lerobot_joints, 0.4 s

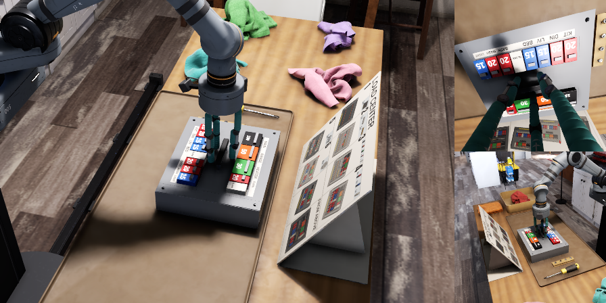R joints -37 35 48 89 -14 50 -40, 608 104 932, 1 -1 -100, -50 87 -1, 44. Torso joints 828. Base. Camera 836 -934 1837, -15 75 -65, 97 22 3
{"j1.pos": -36.7, "j2.pos": 34.7, "j3.pos": 47.6, "j4.pos": 89.3, "j5.pos": -14.1, "j6.pos": 49.8, "j7.pos": -40.3, "grip.pos": 35, "t1.pos": 827.9, "forward.pos": 0.0, "left.pos": 0.0, "turn_left.pos": 0.0}

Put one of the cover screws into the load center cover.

{"j1.pos": -36.5, "j2.pos": 33.7, "j3.pos": 44.3, "j4.pos": 89.4, "j5.pos": -15.2, "j6.pos": 53.7, "j7.pos": -40.7, "grip.pos": 35, "t1.pos": 828.0, "forward.pos": 0.0, "left.pos": 0.0, "turn_left.pos": 0.0}
